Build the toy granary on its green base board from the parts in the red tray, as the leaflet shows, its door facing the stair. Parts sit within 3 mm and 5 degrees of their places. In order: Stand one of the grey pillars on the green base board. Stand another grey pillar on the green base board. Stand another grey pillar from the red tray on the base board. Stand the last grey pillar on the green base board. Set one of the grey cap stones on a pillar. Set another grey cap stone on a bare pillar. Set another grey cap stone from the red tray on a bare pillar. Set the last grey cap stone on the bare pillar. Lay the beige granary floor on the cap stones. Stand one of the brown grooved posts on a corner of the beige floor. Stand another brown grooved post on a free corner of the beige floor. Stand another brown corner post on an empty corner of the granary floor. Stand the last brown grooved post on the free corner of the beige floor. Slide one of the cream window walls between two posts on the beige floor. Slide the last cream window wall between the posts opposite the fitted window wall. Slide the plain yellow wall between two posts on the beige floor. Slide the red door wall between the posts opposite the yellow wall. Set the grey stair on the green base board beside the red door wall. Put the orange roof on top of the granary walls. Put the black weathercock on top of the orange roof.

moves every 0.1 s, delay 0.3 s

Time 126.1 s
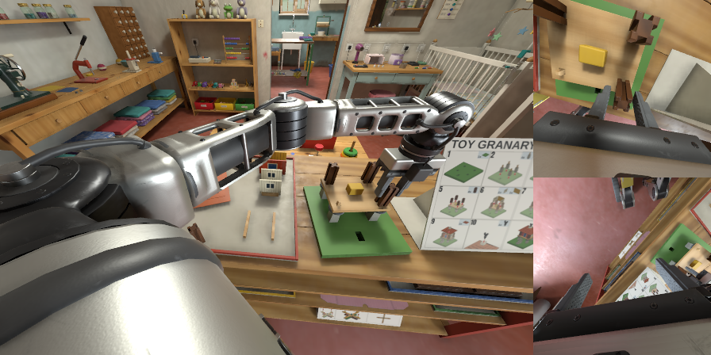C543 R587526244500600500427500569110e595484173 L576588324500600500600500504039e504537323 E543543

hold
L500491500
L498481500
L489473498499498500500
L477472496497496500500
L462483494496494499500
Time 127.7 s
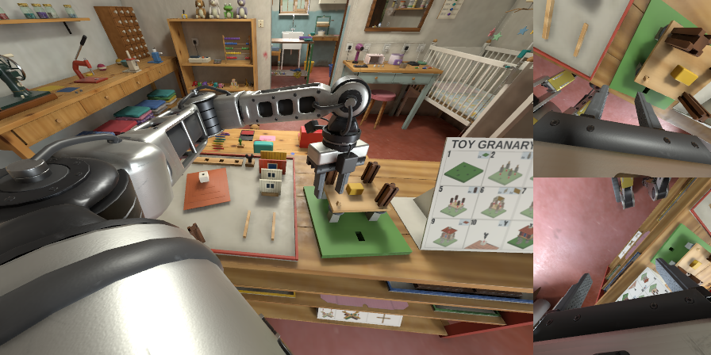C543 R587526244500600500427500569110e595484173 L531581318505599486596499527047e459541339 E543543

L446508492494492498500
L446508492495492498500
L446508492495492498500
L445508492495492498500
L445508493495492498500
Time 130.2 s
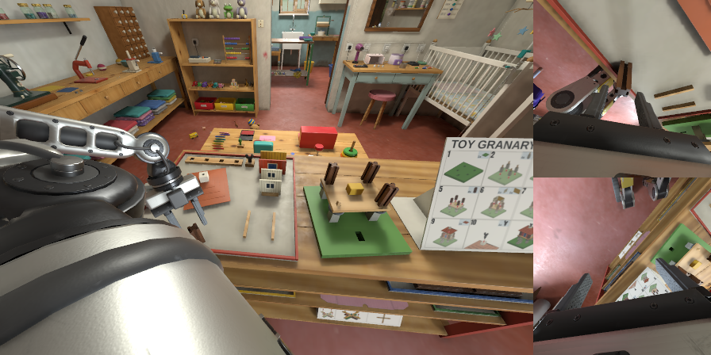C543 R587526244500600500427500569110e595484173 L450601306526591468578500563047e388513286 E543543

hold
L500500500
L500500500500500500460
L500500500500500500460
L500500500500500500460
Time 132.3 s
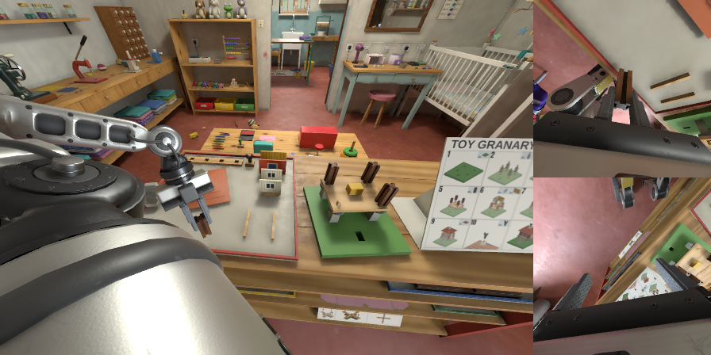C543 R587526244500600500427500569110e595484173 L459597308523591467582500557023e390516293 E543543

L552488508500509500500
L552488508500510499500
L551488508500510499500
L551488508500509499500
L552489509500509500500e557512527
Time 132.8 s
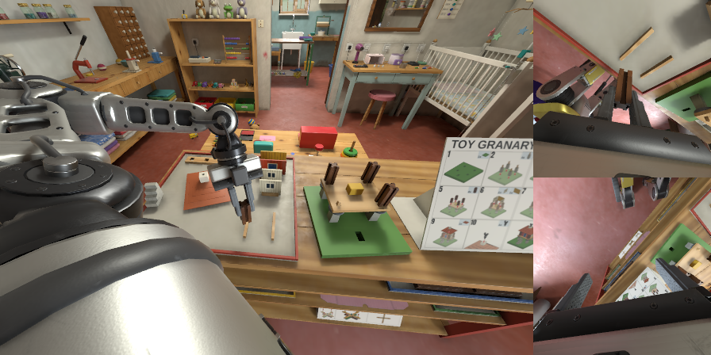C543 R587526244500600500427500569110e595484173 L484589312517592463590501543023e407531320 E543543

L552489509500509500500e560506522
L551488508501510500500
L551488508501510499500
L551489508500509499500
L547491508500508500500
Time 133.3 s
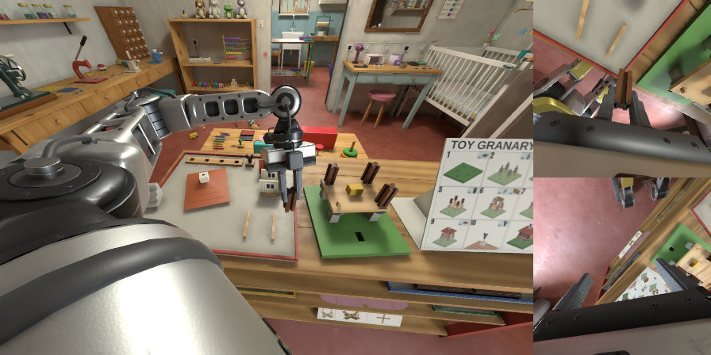C543 R587526244500600500427500569110e595484173 L514583317509591460597501524023e437540336 E543543

L541492507501507500500
L532496506501506499500
L523502504500504499500
L512506502
L504507501
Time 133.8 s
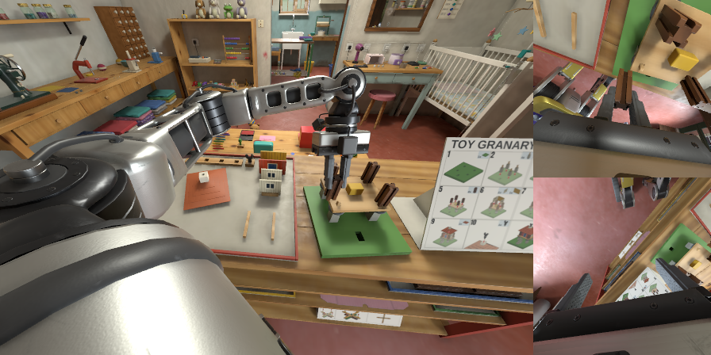C543 R587526244500600500427500569110e595484173 L538577321503591460600501509023e468539339 E543543

hold
L500502500500500500500
L500500500
L500500500
L500501500
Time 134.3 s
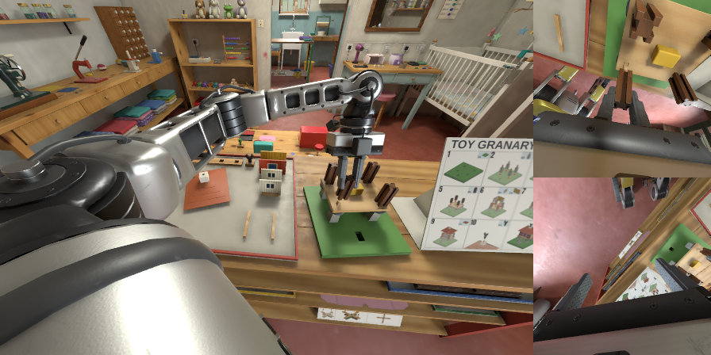C543 R587526244500600500427500569110e595484173 L546579322502591460600500504023e475540337 E543543

L500507500
L500512500500501500500
L500512500
L500510500
L499509500
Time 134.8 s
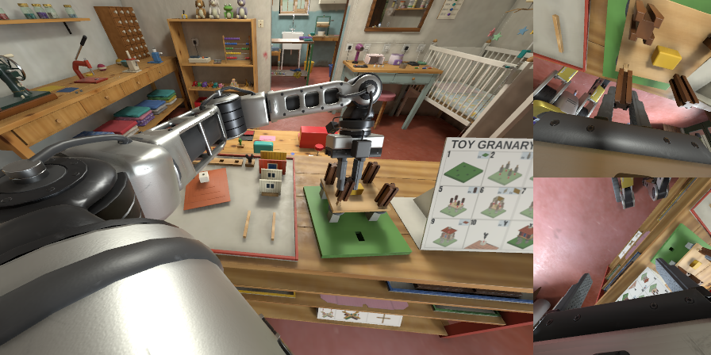C543 R587526244500600500427500569110e595484173 L547581322502591460600500504023e475540337 E543543

L500509500
L500508500
L500505500
hold
hold
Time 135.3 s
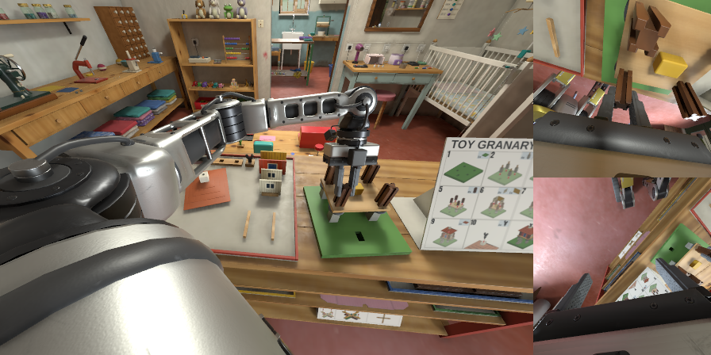C543 R587526244500600500427500569110e595484173 L546586322501591460600500503023e474543337 E543543

L500501501500500500515
hold
L500500500
hold
hold
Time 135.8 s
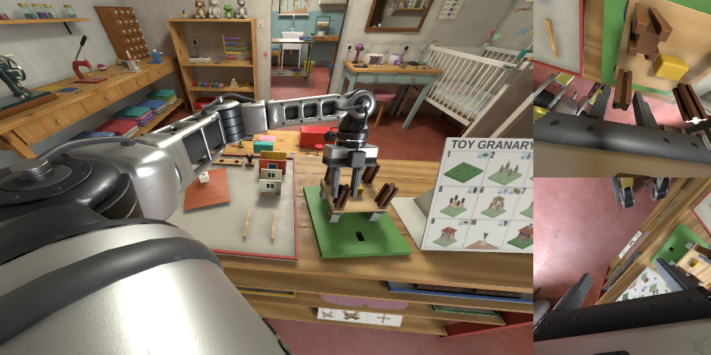C543 R587526244500600500427500569110e595484173 L546587322501591459600500504038e474543337 E543543

hold
L500491500
L499481501500499500500
L493475507502492500500
L485476516504484500500
L475488526507476502500
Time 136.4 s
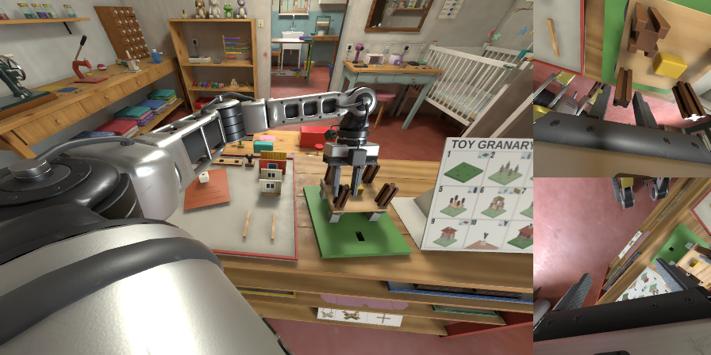C543 R587526244500600500427500569110e595484173 L546584322501591460600500504038e474543337 E543543

L467503534508470503488
L464513537508467504500
L463515537508466505500
L462515536508467506500
L461516536507467507500
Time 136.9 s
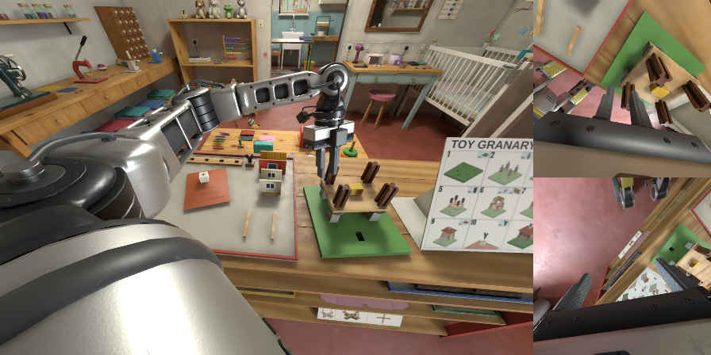C543 R587526244500600500427500569110e595484173 L536578333511595471593500537026e459538340 E543543

L461516536506467508500
L462515536505467509500
L465516532504469508500
L469518526503473508500
L478518519502479506500
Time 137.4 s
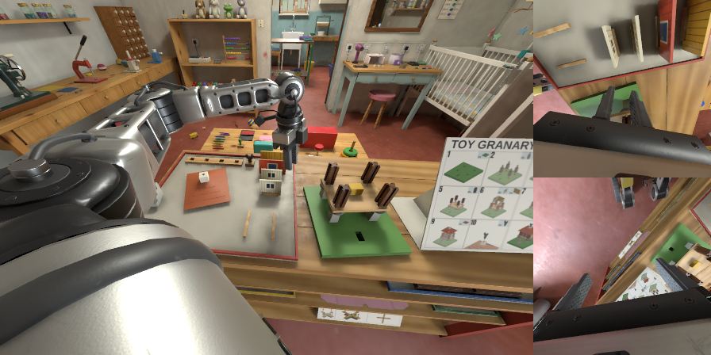C543 R587526244500600500427500569110e595484173 L516586352512599492553500585026e440538337 E543543

L487517511501486504500
L494514505500493502500
L498509502500498501500
L500504500
hold
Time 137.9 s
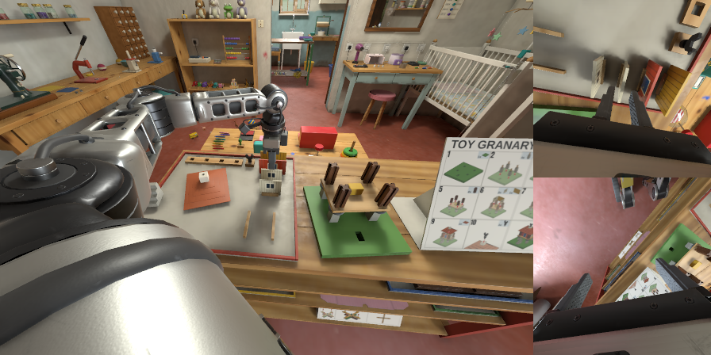C543 R587526244500600500427500569110e595484173 L501596365501600500510500600026e435539336 E543543

hold
hold
L500507499
L500514499
L500519500
L500519500e503502501
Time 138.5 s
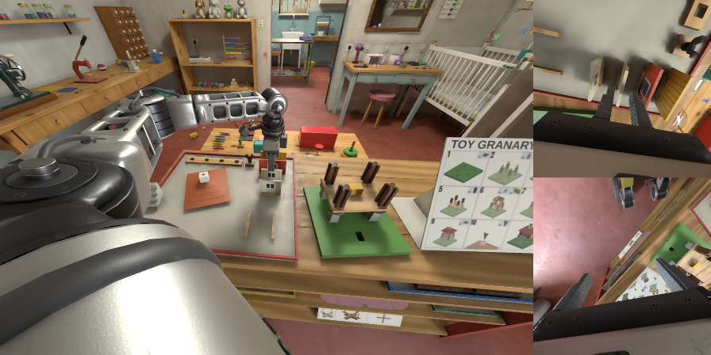C543 R587526244500600500427500569110e595484173 L501598365500600500509500600026e435540336 E543543

L500515500
L501509500
L500505500
hold
hold
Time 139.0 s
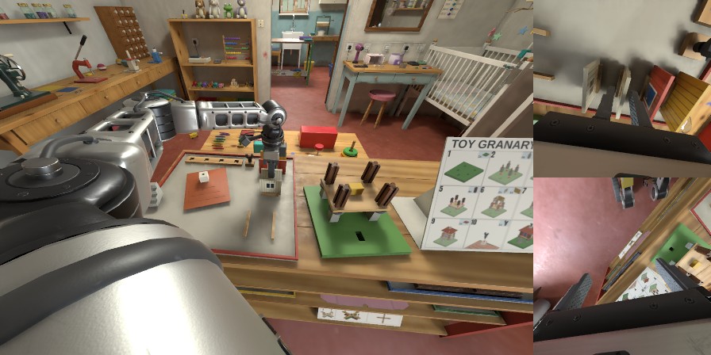C543 R587526244500600500427500569110e595484173 L501606365500600500509500600026e436541336 E543543

L500500500500500500474
hold
hold
hold
hold
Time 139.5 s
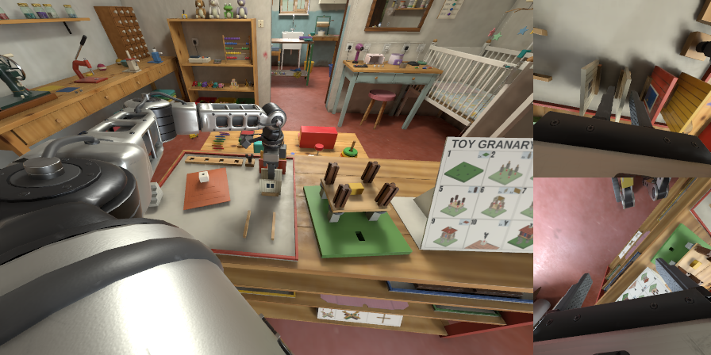C543 R587526244500600500427500569110e595484173 L501608365500600500509500600022e436541336 E543543

hold
L500493500
L500485500500501500500
L501474500500505501500
L502466499500510501500
L506457497500515501500
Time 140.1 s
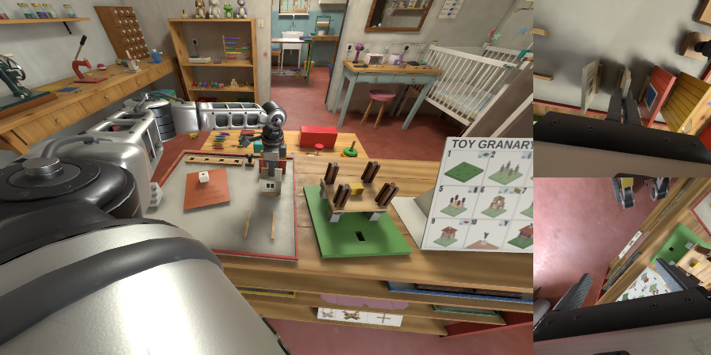C543 R587526244500600500427500569110e595484173 L501607365500600500509500600005e436541336 E543543

L511451496500519501500
L520451492500522502500
L527455489500522502500
L534462487501522502500
L540469484501522501500
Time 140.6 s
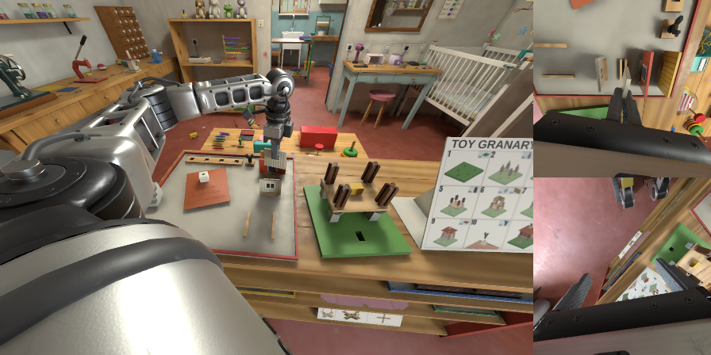C543 R587526244500600500427500569110e595484173 L505584364499600500534500594005e438536337 E543543

L545477482501522501500
L548483481501522501500e544482500
L549489481501522501500e544482497
L550493480501521500500e545488494
L550496480501521500500e547493491
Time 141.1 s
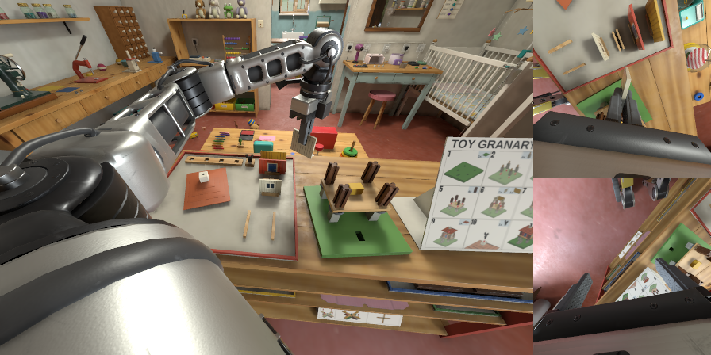C543 R587526244500600500427500569110e595484173 L526567355496600503570501572005e456530340 E543543

L550497481501522500500e546494487
L551497480502522500500
L550497480502521500500
L547497482501520500500
L541499484501518500500
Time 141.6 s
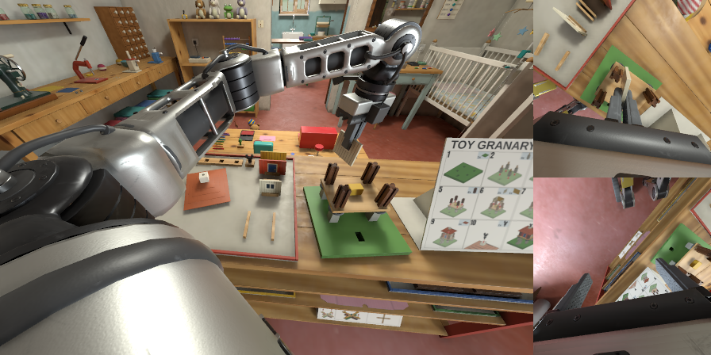C543 R587526244500600500427500569110e595484173 L553564345497600506593501538005e481523336 E543543

L532503487501514499500
L522506491501509499500
L511507496501505500500
L504507499
L501505501500500499500
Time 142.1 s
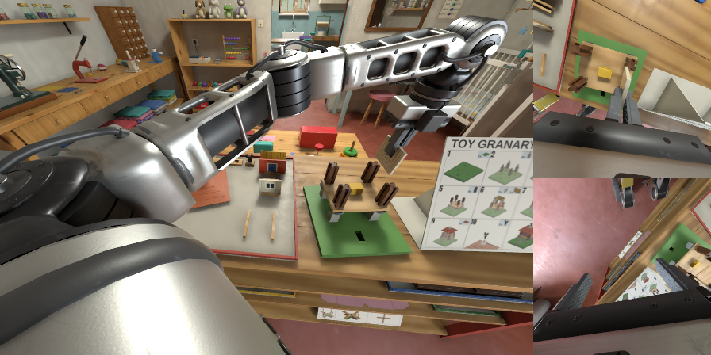C543 R587526244500600500427500569110e595484173 L574563336499600509600501507005e503521324 E543543

hold
L499500500
hold
hold
hold
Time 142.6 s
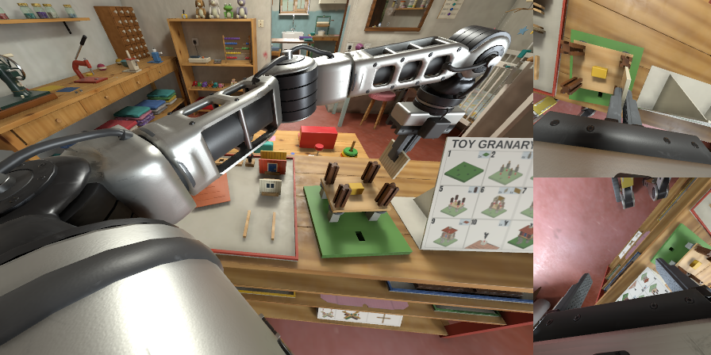C543 R587526244500600500427500569110e595484173 L576566335500600509600500504005e506522322 E543543

L500502500
L499504500499500501500
L499506500
L500506500
L500506500
L500505500
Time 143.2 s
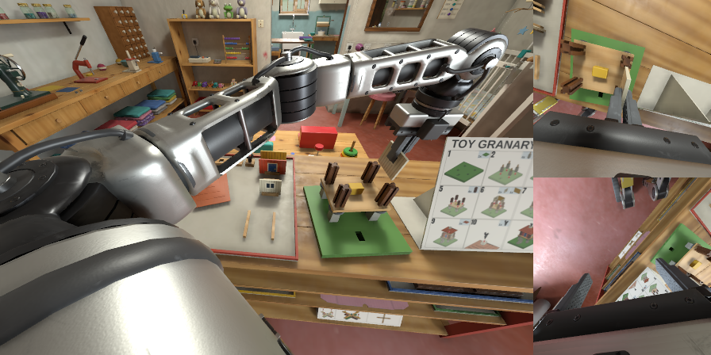C543 R587526244500600500427500569110e595484173 L576567335499600508600501504005e505522322 E543543

L500503499
L500502498
L500502499498500499500
L500503501495500499500
L500504503494500500500
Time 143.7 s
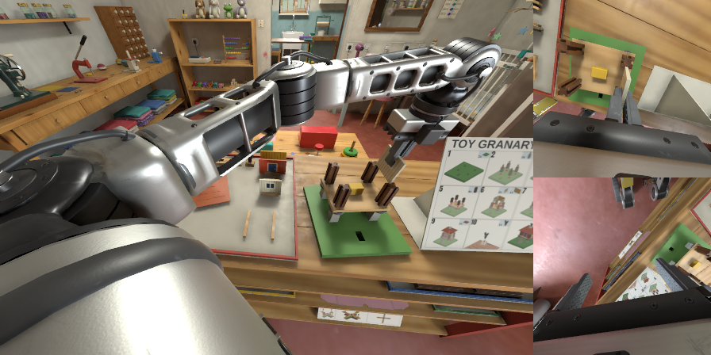C543 R587526244500600500427500569110e595484173 L576570335499600508600501504005e505524322 E543543

L500505502495500500500
L500504501497500500500
L500504501
L500503501
L500501501500500500500
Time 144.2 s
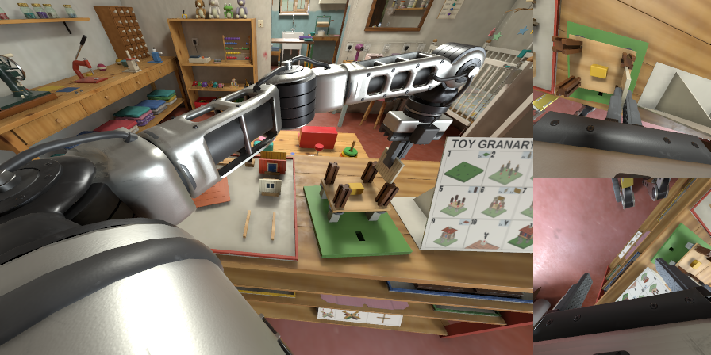C543 R587526244500600500427500569110e595484173 L576572335500600500600500504005e506525322 E543543

hold
hold
L500507500
L500515499500500499500
L500523500
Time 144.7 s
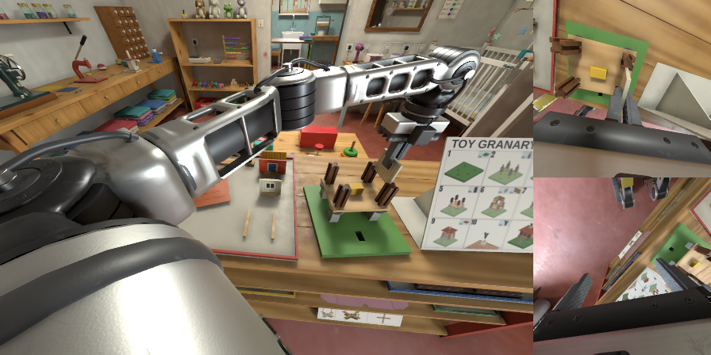C543 R587526244500600500427500569110e595484173 L576573336499600500600501504005e506526322 E543543

L501526500
L500524500
L500519500
L500512500
L500507500
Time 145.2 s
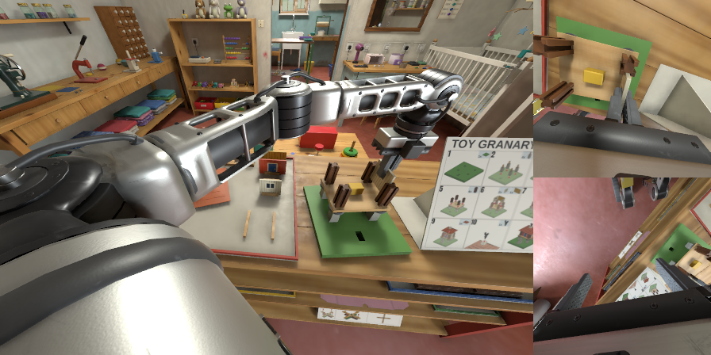C543 R587526244500600500427500569110e595484173 L576583336500600500600500504005e505531323 E543543

hold
hold
L500501500500500500515
hold
hold
hold
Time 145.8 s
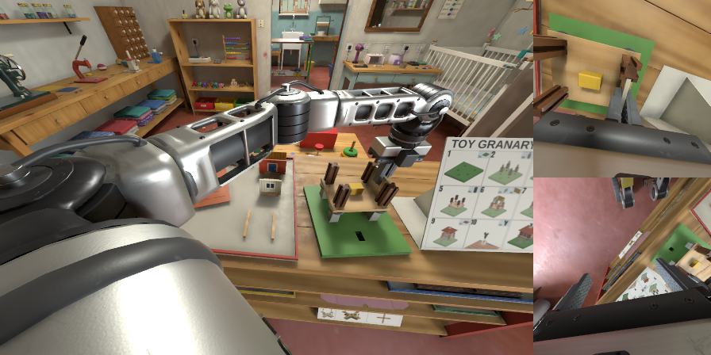C543 R587526244500600500427500569110e595484173 L576587336500600500600500504005e505534323 E543543

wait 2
L500491500
L498481501500501500500
L490473502500507500500
L479472504500514500500
L465480507500522500500
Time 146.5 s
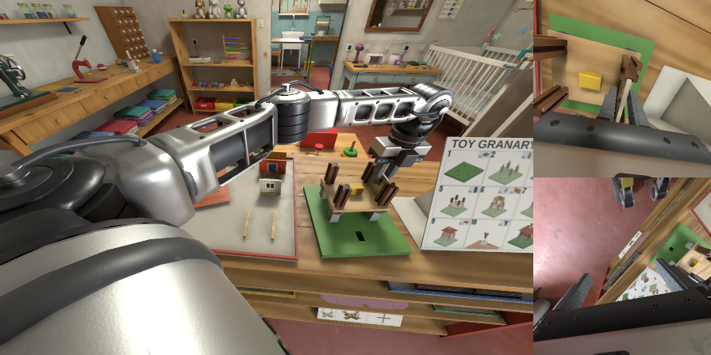C543 R587526244500600500427500569110e595484173 L576586336500600500600500504020e505533323 E543543

L454491510500527501506
L449498511500529501500
L448501510499529500500
L448502510499529500500
L448502511500529501500
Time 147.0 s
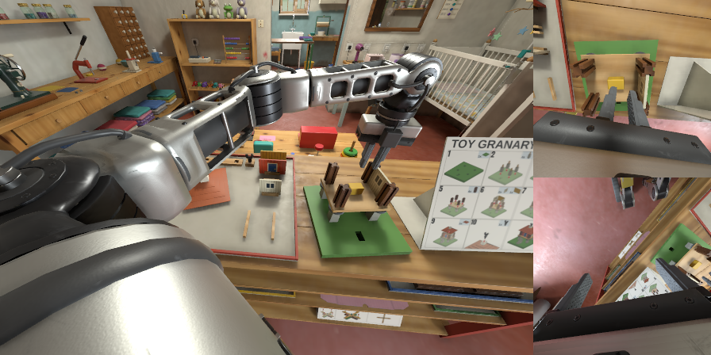C543 R587526244500600500427500569110e595484173 L562575339500600500597500474020e490529332 E543543

L448503511500530501500
L449504510500530501500
L449506510500529500500
L450510511500529500500
L452517510500529501500
